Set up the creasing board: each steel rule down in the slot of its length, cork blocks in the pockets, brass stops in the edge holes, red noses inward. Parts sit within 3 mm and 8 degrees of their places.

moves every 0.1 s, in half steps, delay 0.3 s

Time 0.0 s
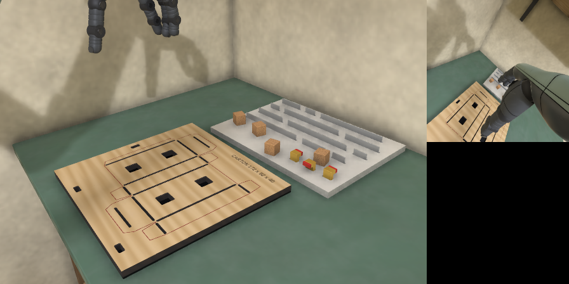C529 R466545426500600500570500571115t519487648i527625649m505626650r484626645e406542349

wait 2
Ri501500500m501500500r500488501
Ri502500500m502500500r500451492
Ri503500500m502500500r502429465
Rm502500500r503438437
Rr503470443
hold
Rr500500491
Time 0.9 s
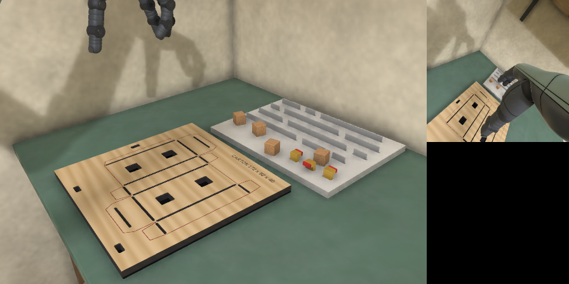C529 R466545426500600500570500571115t519487648i529625649m507626650r483578637e406542349

Rr500500498
R500504500
R500518500e500518500
R500534500e500536500
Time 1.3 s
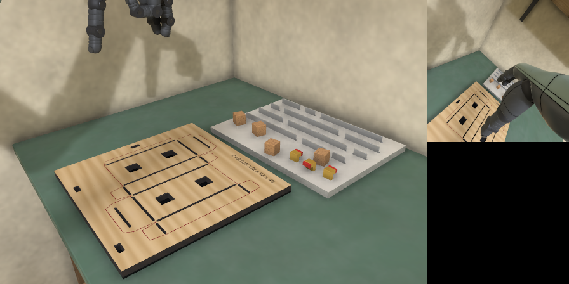C529 R466545426500600500570500571115t519487647i530625649m508626650r486548580e406542349

R500546500e498544499
R500550500e498544496
R500546500e498542499
R500540500e500540500
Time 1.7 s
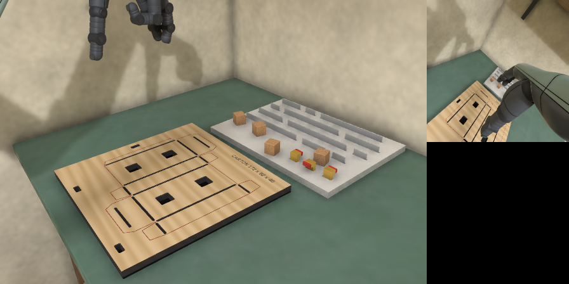C529 R466549426500600500570500571115t519487647i530625649m508626650r486548580e406546349

R500540500e500540500
R500536500e502540501
R500524500e504534505
hold
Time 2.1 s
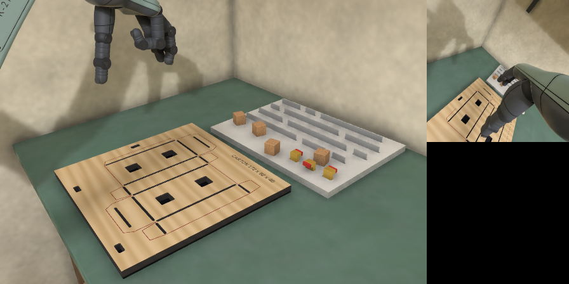C529 R466560426500600500570500571115t519487647i530625649m508626650r486548580e406558349

hold
hold
hold
R500502500
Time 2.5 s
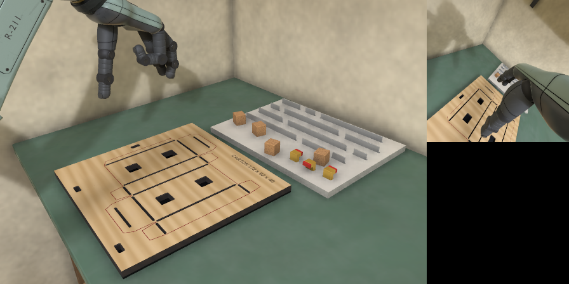C529 R466565426500600500570500571115t519487647i530625649m508626650r486548580e406562350

B502500500
B509500500
B520500500
B533500500
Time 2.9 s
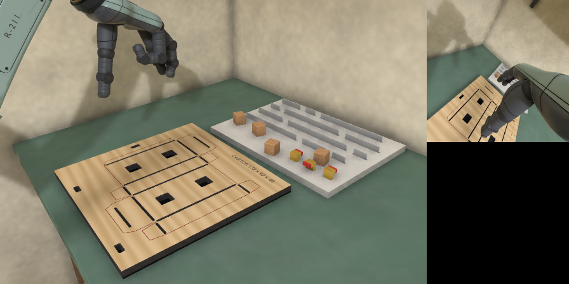C529 R466565426500600500570500571115t519487647i530625649m508626650r486548580e406562350

B543500501
B549500501
B552500501
B552500501
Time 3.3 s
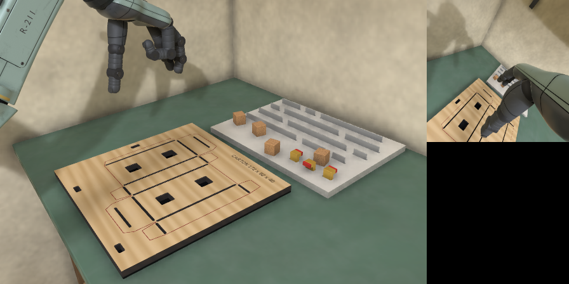C529 R472564431500600500570500571115t519487647i530625649m508626650r486548580e412562355

B547500500
B540500500
B530500500
B518500500
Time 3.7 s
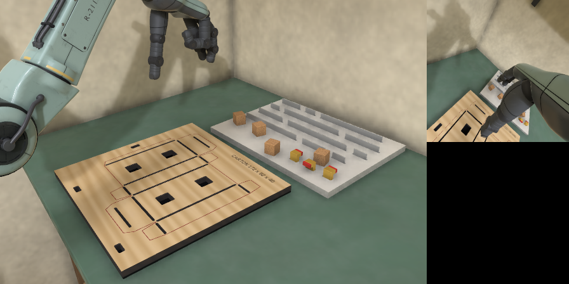C529 R488565448500600500570500571115t519487647i530625649m508626650r486548580e428562372

hold
hold
hold
hold
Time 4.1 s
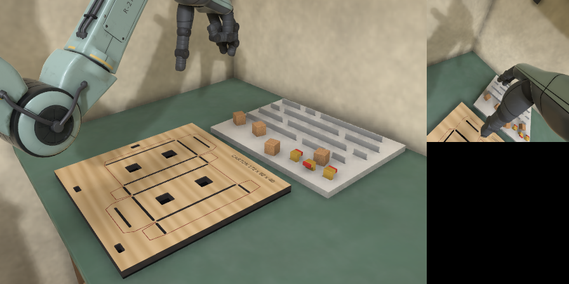C529 R498565458500600500570501571115t519487647i530625649m508626650r486548580e437562381

hold
hold
hold
R506506499t500501500i500497501m500499500
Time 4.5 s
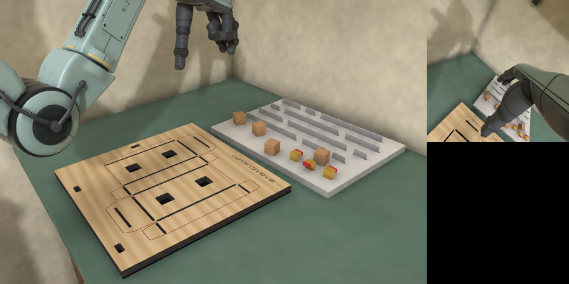C529 R497565458500600500570500571115t519487647i530625649m508626650r486548580e437562381

R517518500500502500500t500504501i500493501m500496500
R524528500t500507501i500490501m500492500
R529534500501502498500t500510501i500489500m500490500
R536540500501504498500t500511500i500490499m500489500
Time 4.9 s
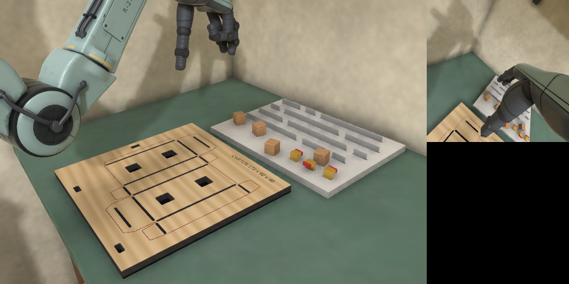C529 R498565458500600500570500571115t519487648i530625649m508626650r486548580e437562381

R543546500t500511500i500490500m500489500
R548548501501504498500t500511500i500490500m500489500
R550548500t500511500i501489500m500489500
R552546499501504498500t500511500i500489500m500489500
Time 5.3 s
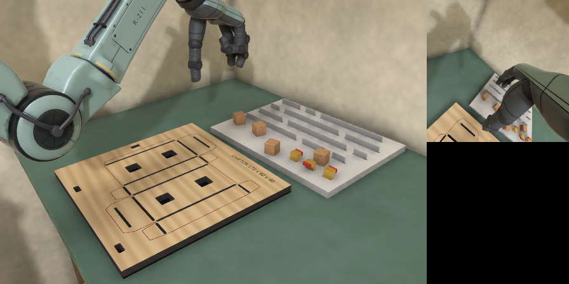C529 R504573458500600500572500570096t520498649i530611650m508615650r486548580e438562379

R552546499504504498500t500511500i500489500m500489500
R555542501504504498500t500510500i500489500m500489500
R558540500501504498500t500510500i500489500m500488500
R560534500502504497500t500509500i500489500m500488500
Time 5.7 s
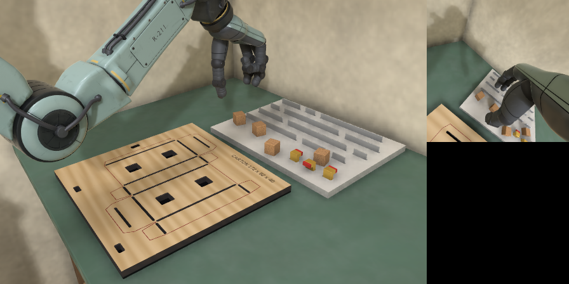C529 R515583458500600500573500568069t520511649i531598650m508601650r486548580e442562378

R562528501502504497500t500509500i500489500m500489500
R566520499501504498500t500510500m500489500
R568510500502504497500t500510500i500494500m500495500
R569504501502504497500t500510500i500496500m500495500
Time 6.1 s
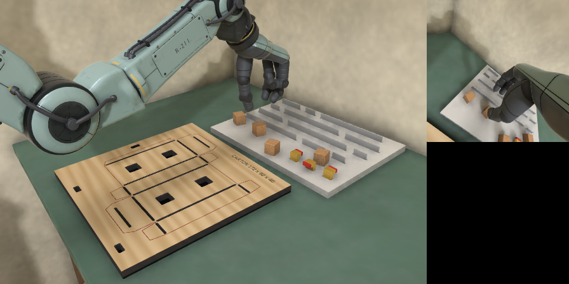C529 R528592458501600501575499566043t520523649i531584650m508587650r486548580e447558378

R569502501502504497500t500502499i500497499m500498499
R568502503502504497500t501509497i499493498m500492498r500501497
R565506500501504498500t500501500i500499500m500498500r501500500
R550512500501504498500t500503500i500499500m500499500r501500500
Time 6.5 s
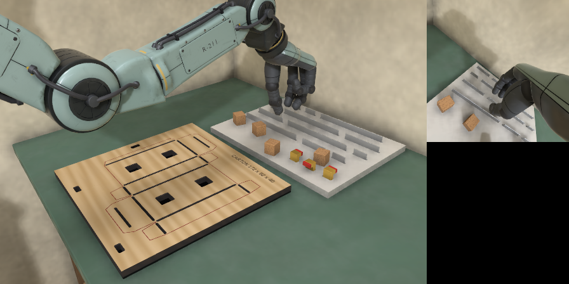C529 R543596458501600501577498564023t520535649i531575650m508577650r486548580e456551381

R536518500t500509498i500497499m500497499r500500498
R519522501t499499501i500502501m500501501r499500501
R507518500t500501500i500500501m500499500r499500500
R500512500t499495502i500504501m500503501r500500502
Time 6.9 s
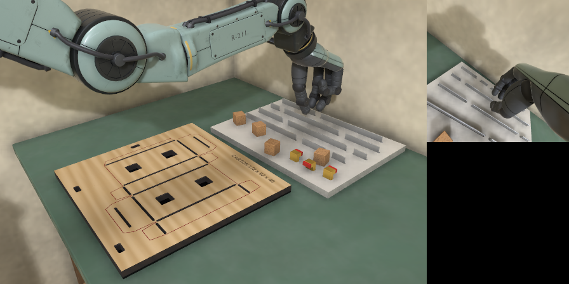C529 R556598459502600502579497561015t520539648i530572650m508573649r487548579e466539384

hold
hold
Rt500499500
hold
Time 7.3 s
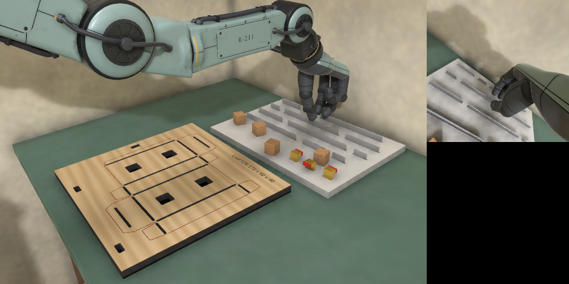C529 R559602459502600502579497561012t520541648i530572650m508572649r486548579e468535384

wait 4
R505516496
R507530493
R498524489500502500500
R487506487
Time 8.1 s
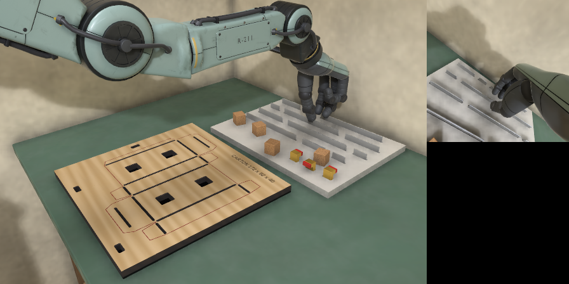C529 R559602459503600502579496561016t519539649i530574650m508574650r487549580e468536384

R478500485
R477498484
R477502484m500497499
R477504484i500495499
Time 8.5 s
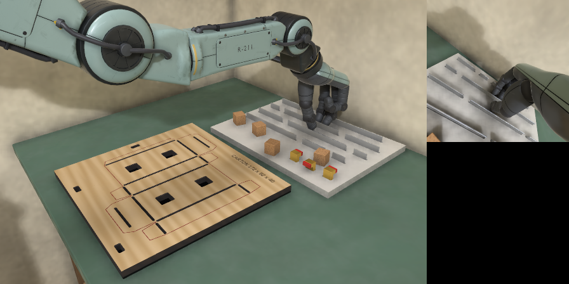C529 R558606456503600502580496560017t519539649i530575650m508575650r487549580e465541382

R483502489m500495499
R495502497i500495499
R510498507i500495499m500495499
R516492516
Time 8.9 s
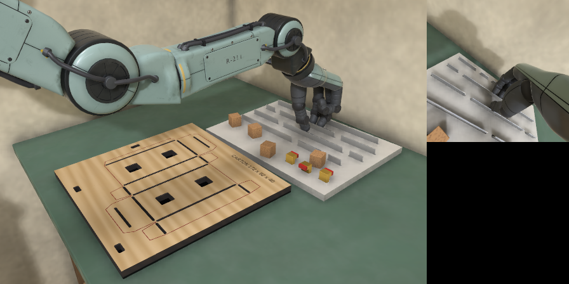C529 R554606453503600503580496560019t519539648i531577650m508577651r487549580e461546379

R499482531i500499500
R477476542i500502500m500501500
R477484530m500502500
hold
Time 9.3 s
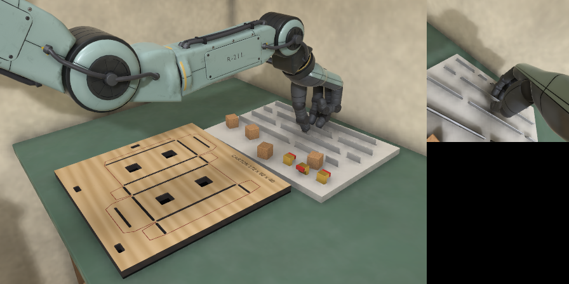C529 R555605455503600502580497560014t519539648i531571649m508572650r487549580e463544381

hold
Rm500501500
hold
hold
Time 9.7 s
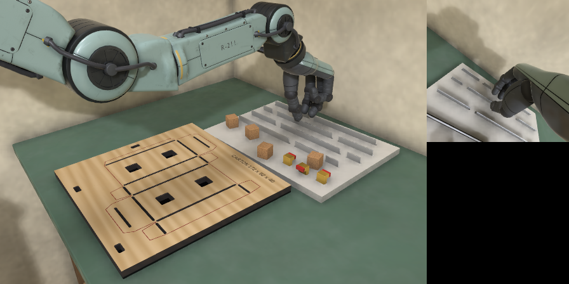C529 R552602461503600502580496560015t519539649i531573649m508573650r487549580e462543384

R497516501500498500500t500503500i500498500m500497500
R497530501500496500500t500505500i500496500m500496500
R498524499m500496500
Rt500504500i500496500m500495500
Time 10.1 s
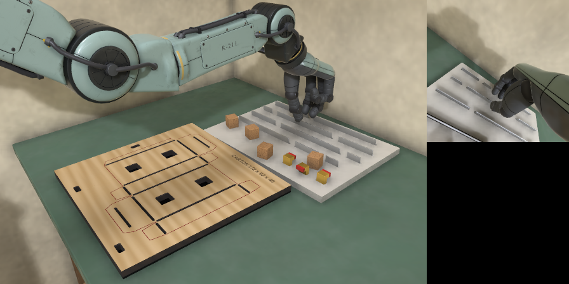C529 R552602460503600502580496560016t519539648i531573649m508574650r487549580e462543384

Rt500504500i500496500m500496500
Rt500504500i500496500m500495500
Rt500504500i500496500m500495500
Rt500504500i500496500m500495500
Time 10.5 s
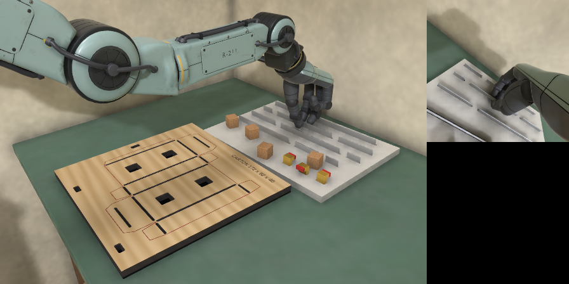C529 R552607460503600502579497562007t519543649i531569650m508569650r487549580e462543383

Rt500501500i499500500m500500499
Rt501505498i499499499m500499498r500500499
Rt501509496i499498498m500497497r500500496
Rt501510496i499496498
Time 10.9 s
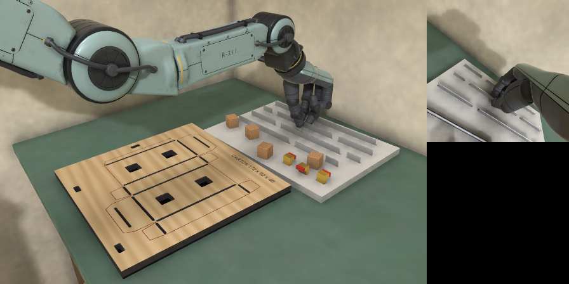C529 R552606460503600502579496562000t519546649i531565650m508564650r487549580e462543383

R502496501t501511496i499495498m499495498r500500496
R500480500t501514495i499494498m499493497r500500497
R498460499i499493498r500500497
R486444496500490500500r500500497
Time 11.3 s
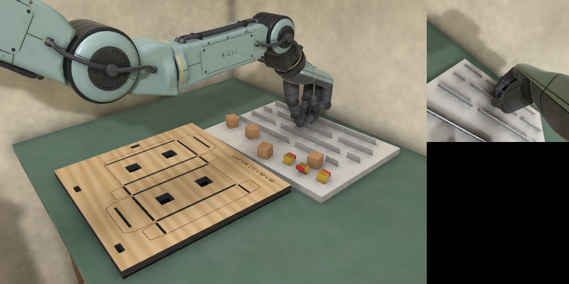C529 R551607460503600502579496562000t520548648i531565649m509565649r487549576e462543383

R471438493498480499500r500501497
R450452488498472499500r500501497
R429474484500466500500r500501497
R420490480500464500500
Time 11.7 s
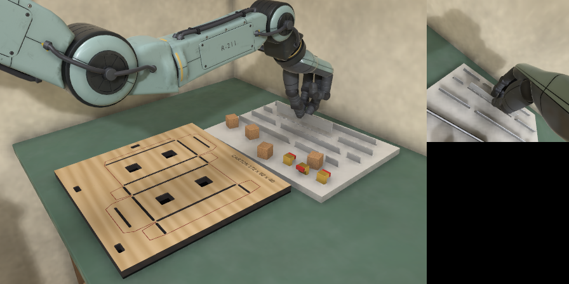C529 R550599460503600503577496564000t519548648i531565649m508564649r487549573e461545382

R420498480497462501500r500501498
R420500480497462501500
R420500480499462502500
R419502481499462502500r500501499
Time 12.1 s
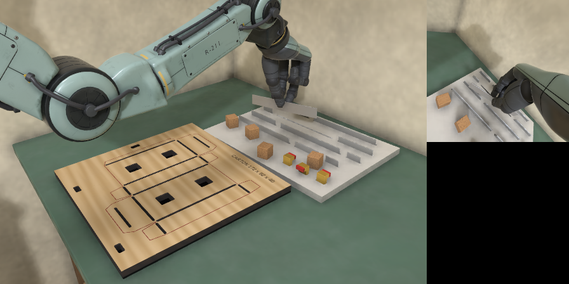C529 R534592456505600503556495582000t519548648i531564649m508564649r487550569e451557375

R419502481499464502500
R420502480499464502500
R418500479499462502500
R418500479499462502500
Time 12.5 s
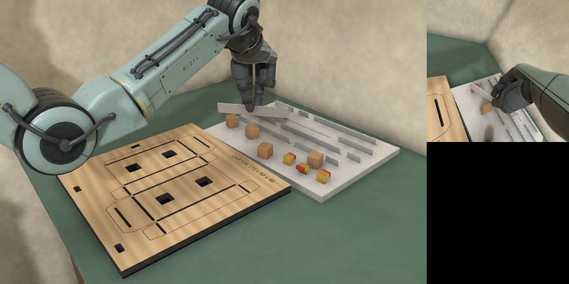C529 R519592452505600504534495594000t519548648i531564649m508564649r487551568e446563370

R420502480499462502500
R419502481501462503500
R419500481501464503500
R420500480500464500500
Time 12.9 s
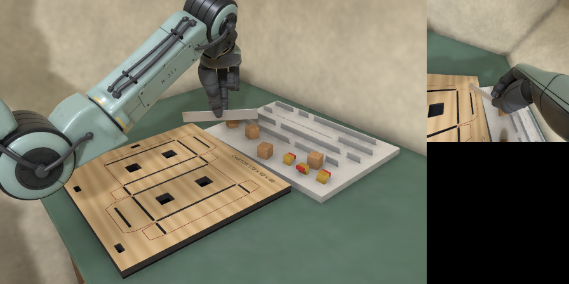C529 R498592447505600505503495600000t519548648i531564649m508564649r487552567e437570364

R420502480500462500500
R420504480499462502500
R420506480499462502500
R426516481499464502500
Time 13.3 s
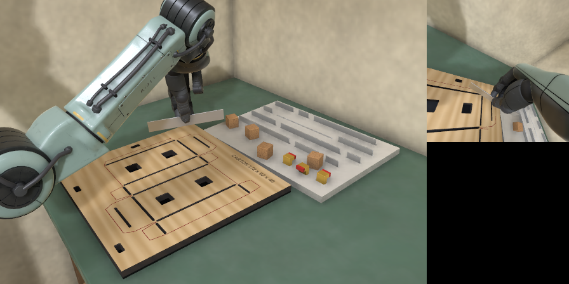C529 R481592442504600507476495597000t519548648i531564649m508564649r487552567e430574360

R435528485499466502500
R459538489501476503500
R485536497501488503500
R498524499
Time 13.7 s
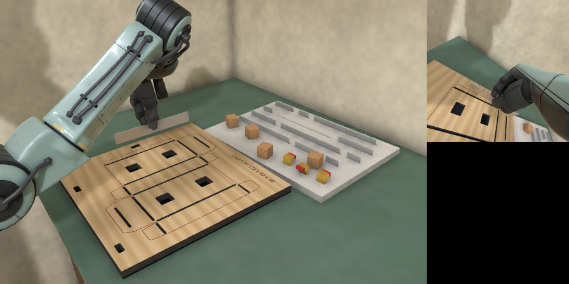C529 R465593438503600507453495588000t519548648i531564649m508564649r487552567e426576358

hold
hold
hold
hold
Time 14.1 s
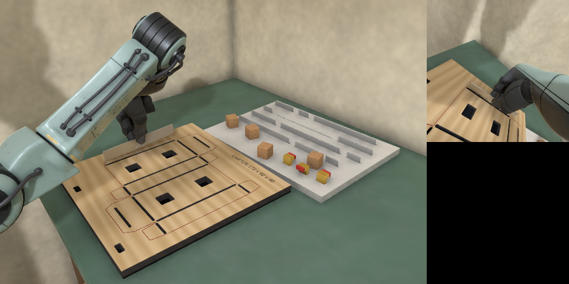C529 R460600437501600508443494582000t519548648i531564649m508564649r487552567e423577356

R503502499
R503506499
R500506500
R499506502
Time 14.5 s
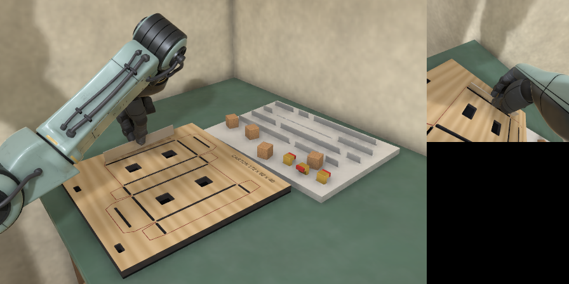C529 R460600437501600508443494582000t519548648i531564649m508564649r487552567e423577356

R499508502
R499508502
R496508499
R495506497
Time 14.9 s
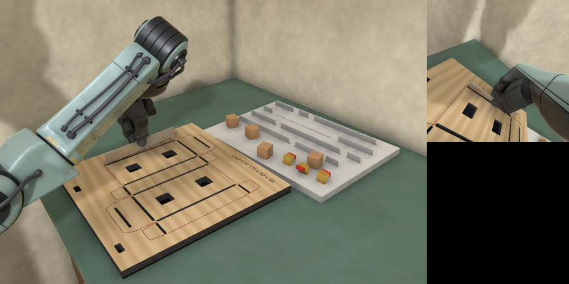C529 R460602437501600508443494582000t519548648i531564649m508564649r487552567e423577356

R498506496499500502500
R503508499497500505500
hold
hold
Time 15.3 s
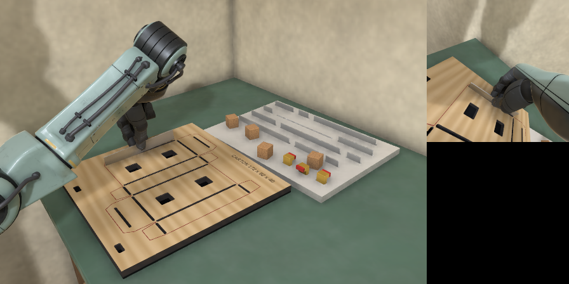C529 R460604437501600508443494582000t519548648i531564649m508564649r487552567e422577356

hold
R500504500499500502500t501511496i499495498m499495498
R502508501498500503500t500504499i500498499m500498499
R502508501498500503500t500499500i500501500m500501500
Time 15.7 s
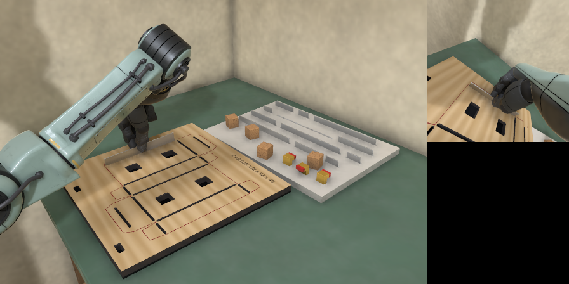C529 R460605437499600506443494582000t519548648i531564649m508564649r487552567e423577356

R502504501
Rt500499500i500501500m500501500
Ri500501500m500501500
Rt500497500i500503500m500503500
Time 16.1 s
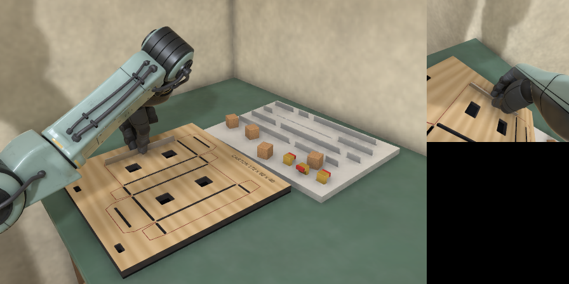C529 R460606437497600505443494582000t519547648i531565649m508565649r487552567e423577357

Rt500492500i500507500m500507500r500499503
Rt500490500r500499506
Rt500491500r500499507
R500498500t500493500r500499507
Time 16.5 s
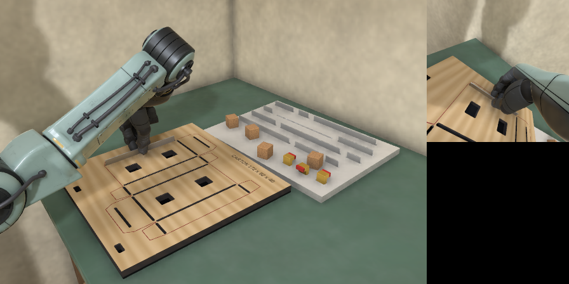C529 R460606437497600505443494582002t519546648i531567650m508567650r487552567e424577357

R500480500r500499506
R506462499500502500500t500500501r500498505
R530456498500514500500t500503501r500499503
R557460497500526500500
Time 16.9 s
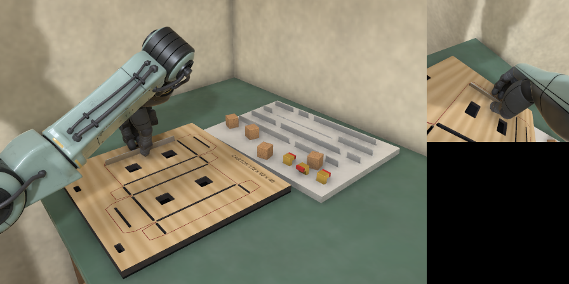C529 R460606437497600505443494582018t519536648i531573650m508573650r487550575e424577357

R579474498500532500500t500503500
R592488497500534500500
R595496494500534500500
R595500494498536499500
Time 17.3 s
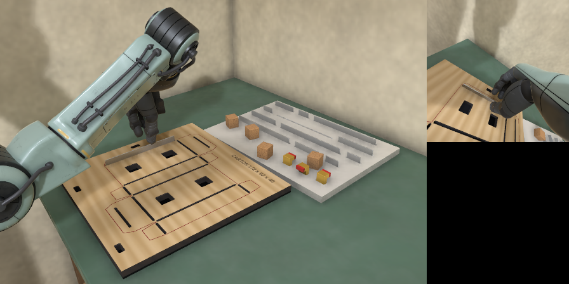C529 R467597437497600505452494587017t519537649i531573650m508573650r487548579e427575358

R594500496499536497500
R594500496499536497500
R595500494499536497500
R596500497499536497500
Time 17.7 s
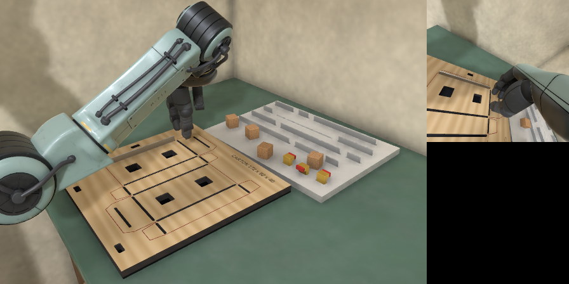C529 R490596436498600505480495598016t519538649i531573650m508573650r487549580e437571359

R596500497499538497500
R596500497499538497500
R595500494499536497500
R595500494499536497500
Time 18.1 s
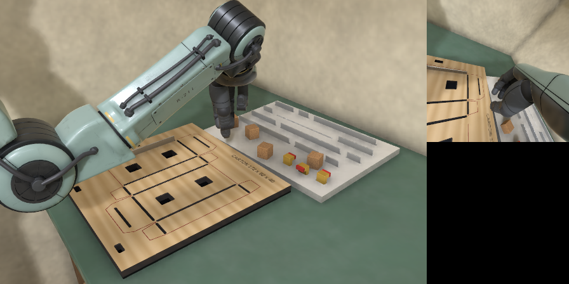C529 R509596435500600505504495600016t519538649i531573650m508573650r487549580e443568360

R594500496499536497500
R596500497499536497500
R596500497499536497500
R594500496499536497500
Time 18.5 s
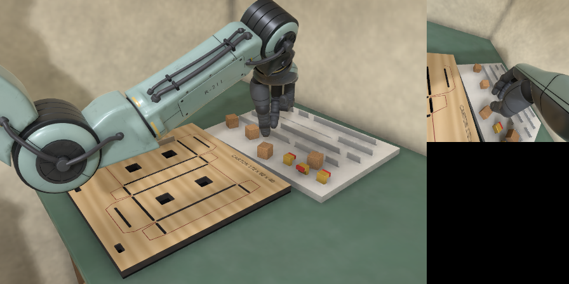C529 R530596434501600504531496595016t519538649i531573650m508573650r487549580e452562362

R594500496499536497500
R593500498499536497500
R583508498499532497500
R572516498499528497500
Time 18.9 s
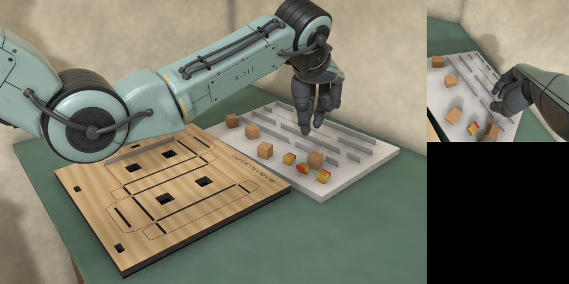C529 R551596433501600503556497583016t519538649i531573650m508573650r487549580e462553366

R550524497499522497500
R524528500501514496500
R507522500
R500510500499502497500
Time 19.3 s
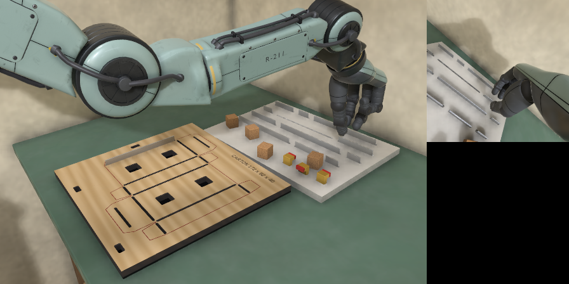C529 R570598433501600502574498567016t519538649i531573650m508573650r487549580e473540370

hold
hold
R499520502t500501500m500499500
R497536501t500505500i500497500m500496500
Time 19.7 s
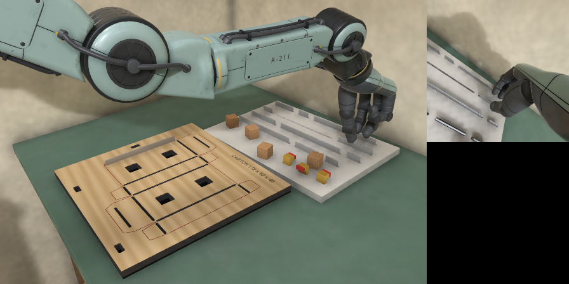C529 R574602432503600502579496562016t519538649i531573650m508573650r487549580e474538371

R498528499i500496500m500495500
Rt500505500m500495500
Rt500505500i499496500m500495500
Rt500505500i500496500m500495500
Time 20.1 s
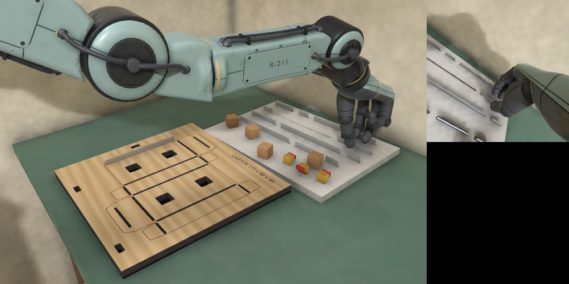C529 R573607433503600502579496562012t519541649i531572650m508571650r487549580e474537371

Rt500506499i500496500m500495500
Rt500506499i500496500m500496500
Rt500501500i500496501m500500499
Rt500503499i499500500m500498499
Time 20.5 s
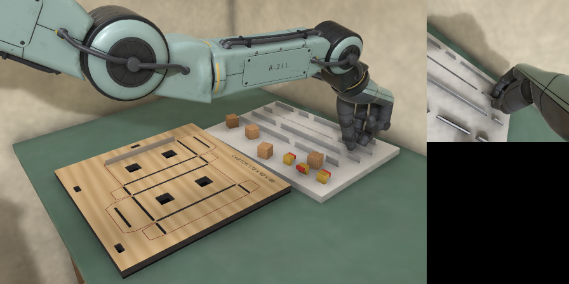C529 R573606432503600502579496562003t520545649i531568650m508566650r487549580e474537371

Rt500507498i499498499m499496498r500500498
Rt501511496i499497497m499494497r500500496
hold
R500490500t502515494i499494497m500492496r500500496
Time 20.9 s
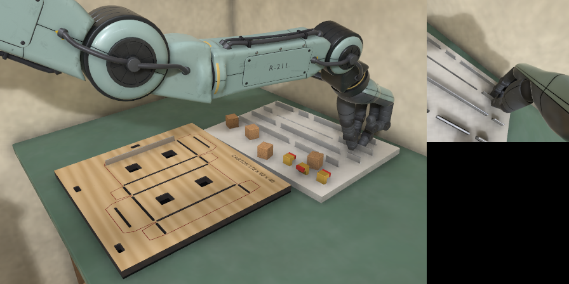C529 R573606432503600502579496562000t520546649i531565651m508565650r487549580e474537371

R500472500t502515495r500500497
R492454502r500500497
R479442503t501515495r500501497
R463446504r500501497
